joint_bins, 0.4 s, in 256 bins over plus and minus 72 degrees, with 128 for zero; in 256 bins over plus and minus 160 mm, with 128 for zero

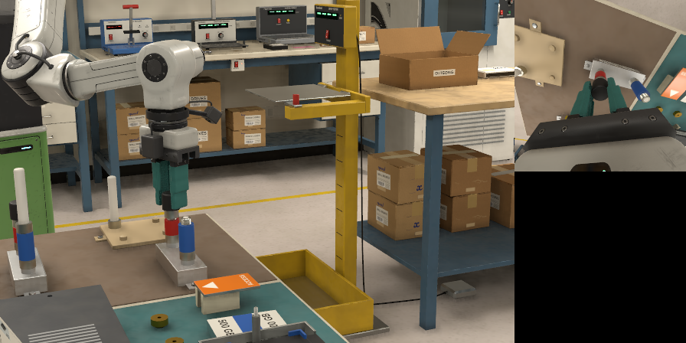R joints 38 51 -68 81 48 -101 110, 914 -61 971, -1 0 -100, 98 20 -1, 28. Torso joints 580. Base. Camera 2048 -703 1345, -79 57 -25, 59 81 -2

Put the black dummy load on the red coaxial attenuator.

123 123 139 126 120 124 177 117 128 128 128 128
